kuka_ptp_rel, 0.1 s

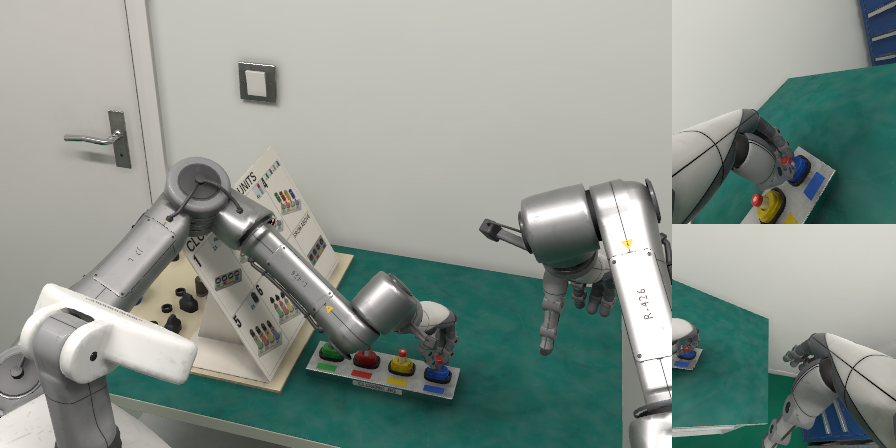R joints 94 70 -49 90 -98 95 -141, 623 -251 317, 0 0 -100, 100 0 0, 104, tips 9 -10 133, 25 112 135, 7 113 135, -11 113 131. L joints 106 39 -107 108 53 -62 108, 703 1 58, 12 -1 -99, -99 -1 -12, 4, tips 17 -41 134, 26 -64 135, 7 -59 135, -11 -46 60. Torso joints 551. Base. Camera -204 -595 959, 64 59 -50, 68 -73 0

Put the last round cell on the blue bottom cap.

L: GRIP(0.0)
L: SET_thumb({thumb_x 2.0, thumb_y 5.0, thumb_z 2.0})
L: SET_index({index_x 1.0, index_y -4.0, index_z 2.0})
